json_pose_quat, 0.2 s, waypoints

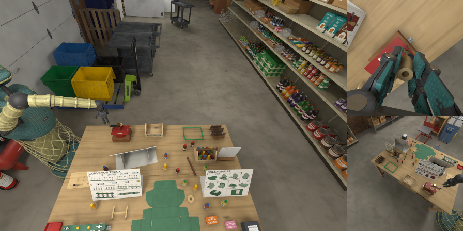R 804 92 329, -1 -1 -100, -71 70 0, 21. Base. Camera 1578 -710 1518, -9 66 -75, 98 20 6
{"arm": {"position": [0.804, 0.092, 0.329], "rotation": [0.005, 0.386, -0.922, 0.003], "gripper": 0.021}, "base": [0.000, 0.000, 0.000]}

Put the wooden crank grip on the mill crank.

{"arm": {"position": [0.814, 0.132, 0.324], "rotation": [0.006, 0.377, -0.926, 0.003], "gripper": 0.011}, "base": [0.000, 0.000, 0.001]}
